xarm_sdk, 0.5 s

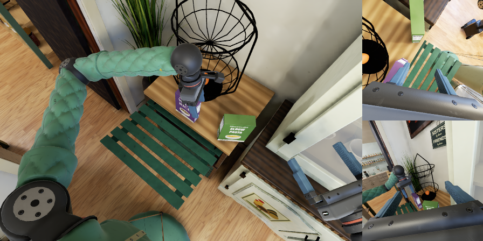R 573 -176 1255, 53 84 -7, 84 -54 -2, 110. L 601 162 1057, -1 -28 -96, -94 -33 10, 65. Camera 278 -24 1731, 33 27 -91, 63 -78 0
right.set_servo_cartesian([573.2, -175.8, 1255.5, -166.8, -85.8, 44.4])
right.set_gripper_position(850)
left.set_servo_cartesian([601.4, 162.0, 1057.4, 173.9, -15.3, -69.3])
left.set_gripper_position(499)

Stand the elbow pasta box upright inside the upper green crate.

right.set_servo_cartesian([573.3, -175.2, 1255.4, -167.4, -85.8, 45.1])
left.set_servo_cartesian([643.4, 102.0, 1037.4, 178.4, -36.1, -61.8])
left.set_gripper_position(536)
